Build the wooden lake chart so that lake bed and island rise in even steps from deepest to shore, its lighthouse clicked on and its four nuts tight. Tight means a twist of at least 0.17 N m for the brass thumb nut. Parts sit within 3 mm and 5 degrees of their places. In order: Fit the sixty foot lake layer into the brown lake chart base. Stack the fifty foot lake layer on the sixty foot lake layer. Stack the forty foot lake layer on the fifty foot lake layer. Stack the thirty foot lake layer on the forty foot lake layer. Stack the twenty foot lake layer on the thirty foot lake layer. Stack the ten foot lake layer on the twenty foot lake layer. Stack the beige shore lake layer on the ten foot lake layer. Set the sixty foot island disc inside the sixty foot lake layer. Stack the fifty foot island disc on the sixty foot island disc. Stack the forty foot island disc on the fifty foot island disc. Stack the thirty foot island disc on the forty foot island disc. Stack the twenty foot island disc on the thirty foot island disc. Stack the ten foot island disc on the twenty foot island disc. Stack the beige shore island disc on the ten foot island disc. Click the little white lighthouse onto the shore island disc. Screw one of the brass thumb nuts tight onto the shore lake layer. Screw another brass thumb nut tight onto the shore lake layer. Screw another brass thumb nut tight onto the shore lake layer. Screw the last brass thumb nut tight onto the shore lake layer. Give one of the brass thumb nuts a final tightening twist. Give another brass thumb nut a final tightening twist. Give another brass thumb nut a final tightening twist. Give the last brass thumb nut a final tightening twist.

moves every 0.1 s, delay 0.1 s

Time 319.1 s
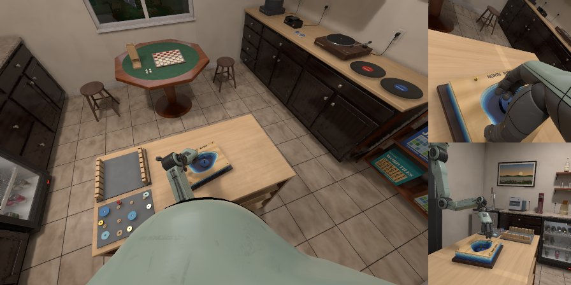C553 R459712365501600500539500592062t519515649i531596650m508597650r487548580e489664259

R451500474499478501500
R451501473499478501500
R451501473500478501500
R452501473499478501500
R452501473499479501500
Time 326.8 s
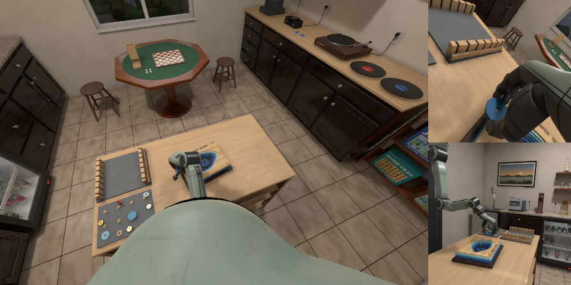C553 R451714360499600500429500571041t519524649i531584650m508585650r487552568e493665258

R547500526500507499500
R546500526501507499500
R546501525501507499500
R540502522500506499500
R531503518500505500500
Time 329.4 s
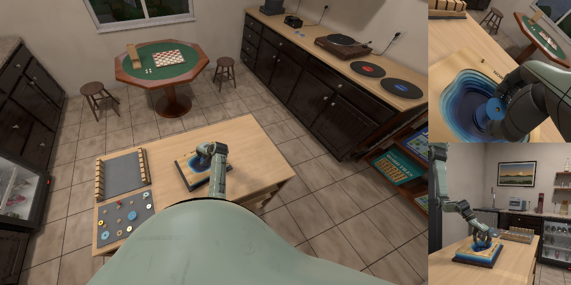C553 R484719378500600499443500582041t519524649i531584650m508585650r487552568e499662271

R500509500
R500514500
R500515500t502516497
R500511500
R500506500
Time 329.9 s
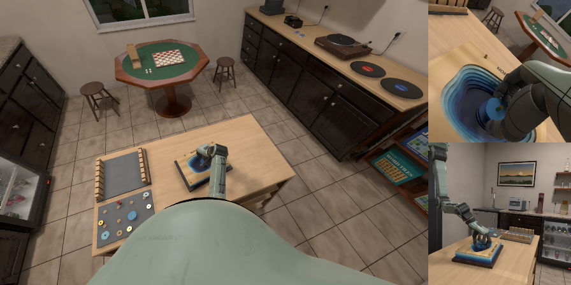C553 R484725378500600499443501582041t519524649i531584650m508585650r487552568e499662271

R500503500
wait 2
Rt501508499i499495499m500497499
Rt499500500i500499500m500499500
Rt500499500i500501500m500501500
R500499500
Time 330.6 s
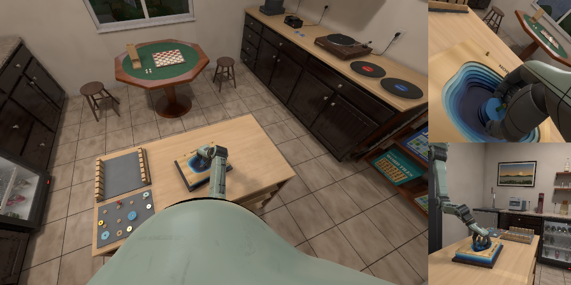C553 R484726378500600500443500582043t519522649i531584650m508584650r487552568e499662271

R500498500t501500500i500502500m500502500
R500496500m500502500
R500490500t500496500i500505500m500506500r500500501
R499483499t500495500i500508500m500507500r500498505
R493478494t500496500r500497508
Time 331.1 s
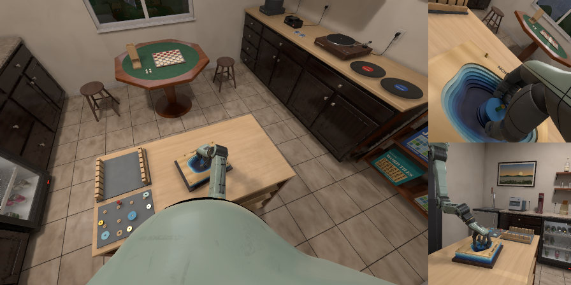C553 R484723378500600500443500582048t520521649i531587650m508588650r487552568e499662271

R486477488t500499500r500497508
R477481481500501500500t500501500r500499506
R469488474r500500504
R463495469500501500500t500501500
R460498467r500500501
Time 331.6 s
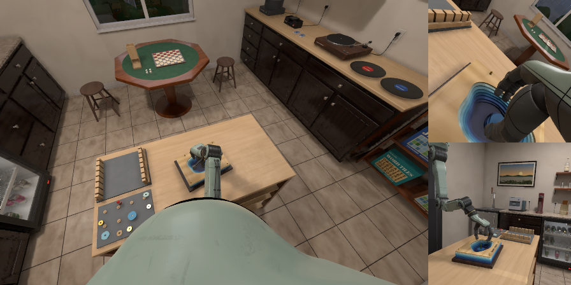C553 R474713370500600500443500582057t520518649i531594650m508593650r487549578e497664263

R460499466500501500500
R460499466
R460500466
R460500466500501501500
R460500466
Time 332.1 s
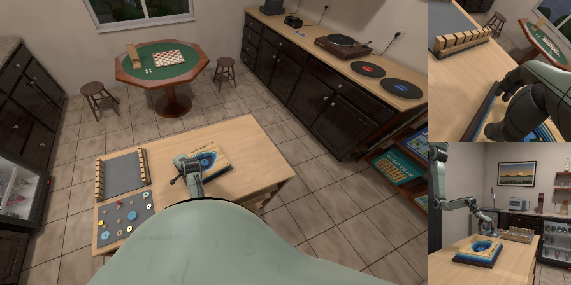C553 R452712352501600500445500583057t520518649i531594650m508593650r487549579e496666247

R460500466499501501500
R460500467
R459500466
R459501466500501501500
R460501466
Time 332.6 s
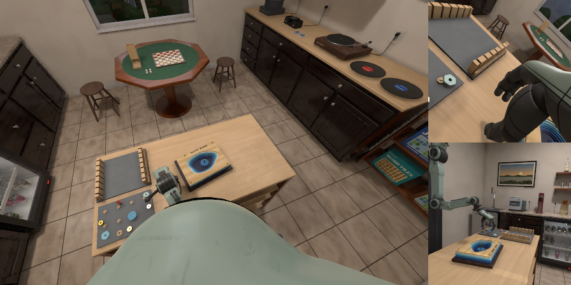C553 R429712333500600500446500584057t520518649i531594650m508593650r487549579e499666240

R460502466499501500500
R460505467499501500500
R461508467
R461510468499501501500
R462511468
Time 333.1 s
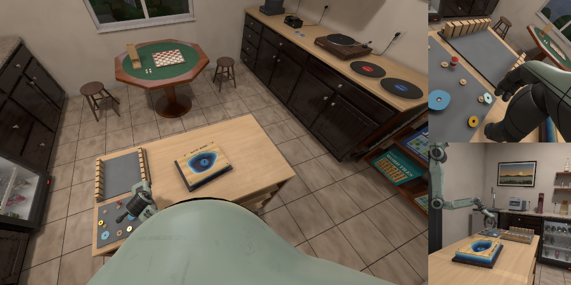C553 R407714315501600501448500586057t520518649i531594650m508593650r487549579e497666242

R464512469
R471511475500500501500
R479509482
R488506490
R495503496499500500500
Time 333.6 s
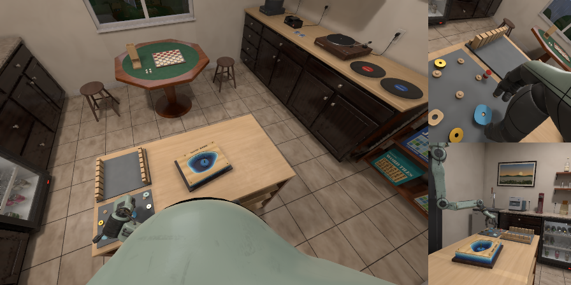C553 R390720300500600501450499586057t520518649i531594650m508593650r487549579e490666246

hold
R500501500
hold
hold
R501504501
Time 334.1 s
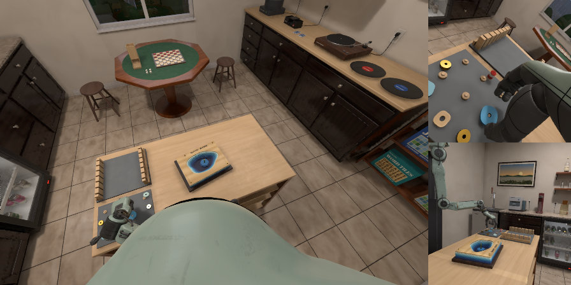C553 R388721299500600500450500586057t520518649i531594650m508593650r487549579e488666246

R502508501
R502513501
R502516501
R501516500
R500513500
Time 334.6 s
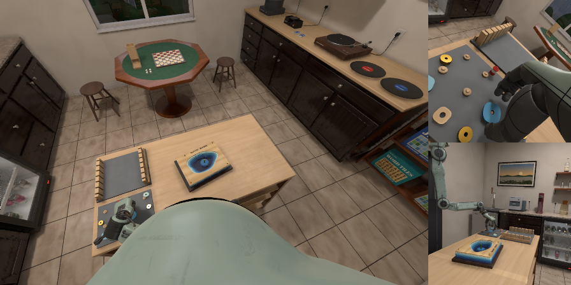C553 R389727299500600500450500586057t520518649i531594650m508593650r487549579e489666246

R500508500
R500505500
hold
hold
hold
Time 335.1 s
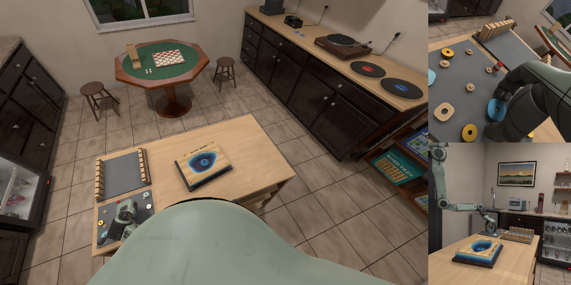C553 R389731299500600500450500586057t520518649i531594650m508593650r487549579e488666246

Rt500504500i500495500m500497500
Rt500505500i500494500m500495500
Rt500505500i500494500m500495500
Rt500504500i500493500m500495500
Rt500504500i500493500m500495500
Rt500504500i500493500m500495500
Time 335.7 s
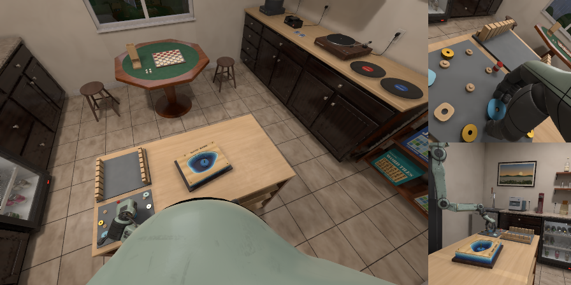C553 R389731299500600500450500586043t520524649i531585650m508587650r487549579e488666246

Rt500504500i500493500m500495500
Rt500501500i499498499m500495500
Rt500503500i499496499m500499500
Rt500509498i499494498m500497498r500500498
Rt501515497i499491498m500495498r500500496
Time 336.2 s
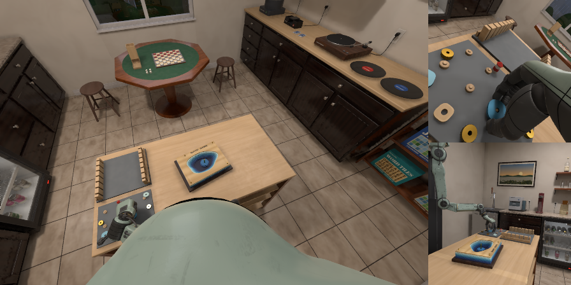C553 R389731299500600500450500586037t520526649i531581650m508583650r487549579e488666246

Rt501516496i499491498m499494498
Rt501516497i499490498m499493498r500500497
R501498500r500500497
R501495500m500492498r500500497
R501492501r500501497
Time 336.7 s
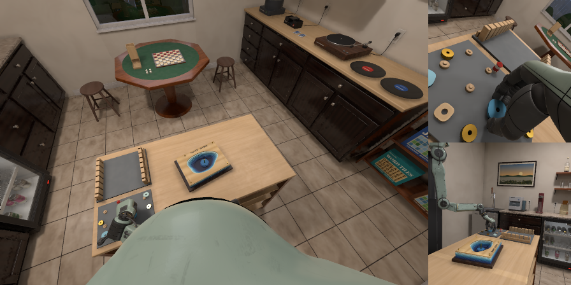C553 R389731299500600500450500586035t520528649i532580650m508583650r487549574e489666246

R505489504r500501497
R512488510
R520488517m500493498r500501497
R529489525
R536491530
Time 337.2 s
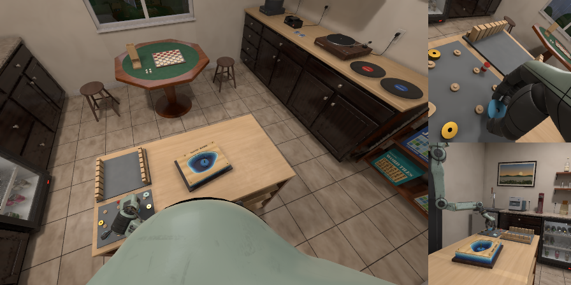C553 R396725305500600500449500586034t520527649i532580650m508582650r487550569e492666245

R538492532r500501498
R539492533
R539493533
R539493533501501500500
R539493533
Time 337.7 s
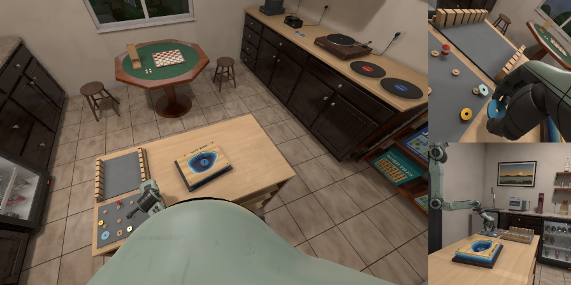C553 R417720323500600499449500586034t519527649i532580650m508582650r487552567e499666241

R539493533
R539493533
R539494533
R539494533
R539494533
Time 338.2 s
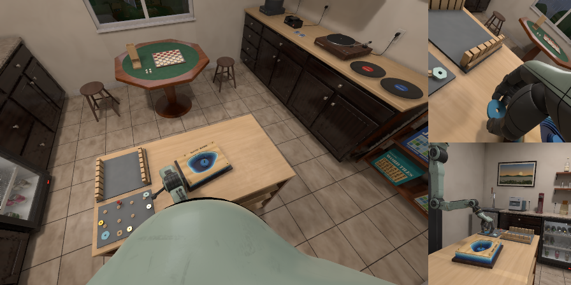C553 R439716341499600500450500587034t519527649i532580650m508582650r487552567e498666240

R539493534
R539494533
R539495533
R539497533
R539498534
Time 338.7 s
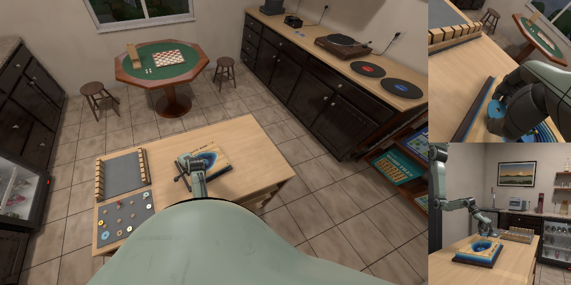C553 R461713359499600500450499587034t519527649i532580650m508582650r487552567e495666250

R538500533
R537501532
R533502527
R526502521
R516502513
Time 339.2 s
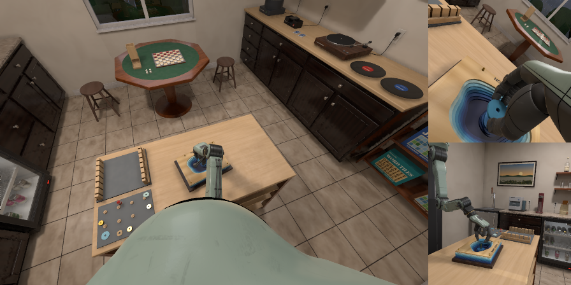C553 R481714376499600500450500587034t519527649i532580650m508582650r487552567e497663265

R508502507t502516497
R502502502
hold
hold
R500501500
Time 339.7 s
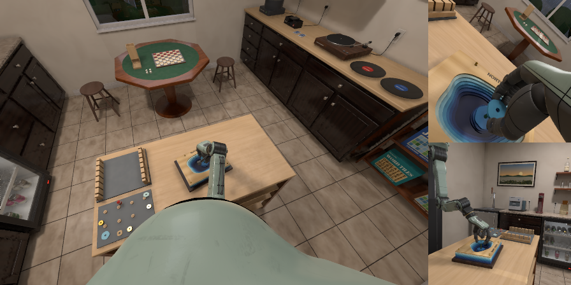C553 R484715378500600500450500587034t520527649i532580650m508582650r487552567e499662269

R499503500
R499504499
R499505499
R499506499
R499505500
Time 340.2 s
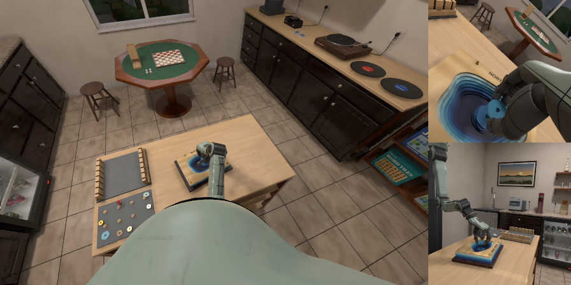C553 R484717378500600500450500587034t520527649i532580650m508582650r487552567e498663269

R500504500
hold
R500501500
hold
hold
hold
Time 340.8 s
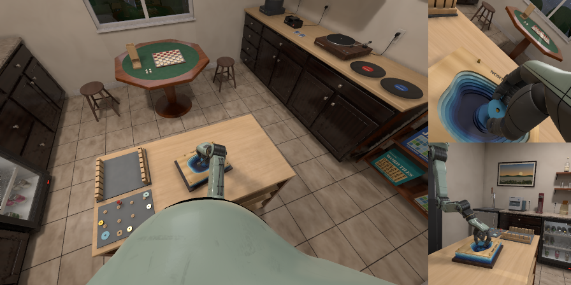C553 R484718378500600500450500587034t520527649i532580650m508582650r487552567e498663269

R500503500
R500507500
R500511500
R500513500
R500509500
R500505500
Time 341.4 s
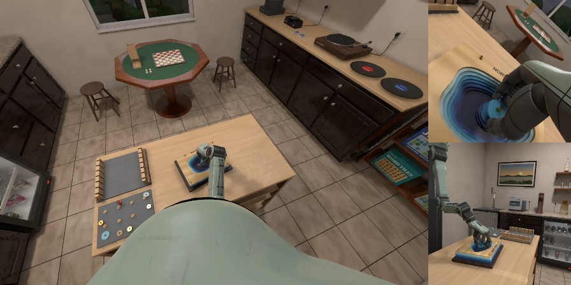C553 R484723378500600500450500587034t520527649i532579650m508582650r487552567e498663269

R500502500
hold
hold
Rt501508499i499495499m500497499
Rt500499500i500499500m500499500
Ri500501500m500501500
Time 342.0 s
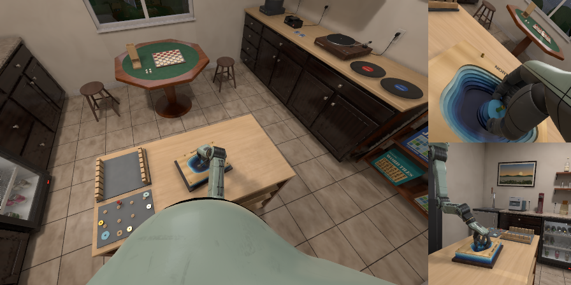C553 R484724378500600500450500587035t520526649i532580650m508582650r487552567e498663269

R500499500
R500497500t500500499i500501500m500502500
R500494500t500499500i500501500
R500485500t500496500i500506500m500505500r500500501
R500477500t500495500i499509499m500505500r500498506
